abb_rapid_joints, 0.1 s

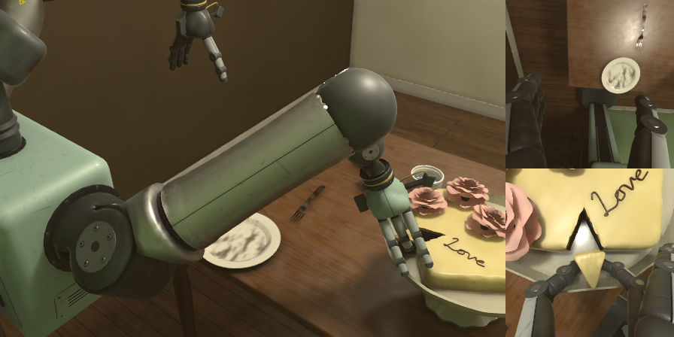R joints -48 144 32 101 -66 4 -77, 585 -416 184, 20 -37 -90, -77 -63 9, 24, tips 0 -21 145, 23 97 134, 0 20 147, -23 100 132. L joints 138 6 -139 65 -81 59 -139, 613 163 395, 0 0 -100, 0 -100 0, 126, tips 0 76 145, 23 -74 147, 0 -74 147, -23 -74 147. Torso joints 667. Camera -185 -699 891, 62 55 -56, 64 -77 -4
T_ROB_R: MoveAbsJ [-47.7,143.5,31.7,101.4,-65.9,3.7,-77.3], vmax, fine, tool0;
T_ROB_R: g_MoveTo 23.8;
T_ROB_R: Set_thumb [0.0,-21.4,144.7];
T_ROB_R: Set_index [23.0,96.6,134.3];
T_ROB_R: Set_middle [0.0,20.1,146.6];
T_ROB_R: Set_ring [-23.0,99.6,131.9];
T_ROB_L: MoveAbsJ [138.3,6.4,-138.5,64.5,-80.7,59.2,-138.8], vmax, fine, tool0;
T_ROB_L: g_MoveTo 126.1;
T_ROB_L: Set_thumb [0.0,75.7,144.9];
T_ROB_L: Set_index [23.0,-74.1,146.5];
T_ROB_L: Set_middle [0.0,-74.1,146.5];
T_ROB_L: Set_ring [-23.0,-74.1,146.5];
Set_torso [667.1];

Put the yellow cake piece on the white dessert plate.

T_ROB_R: MoveAbsJ [-45.7,143.7,31.8,101.3,-67.0,5.4,-78.0], vmax, fine, tool0;
T_ROB_R: g_MoveTo 22.1;
T_ROB_R: Set_thumb [0.0,-21.0,144.3];
T_ROB_R: Set_index [23.0,100.2,131.4];
T_ROB_R: Set_middle [0.0,19.0,146.4];
T_ROB_R: Set_ring [-23.0,99.0,131.6];
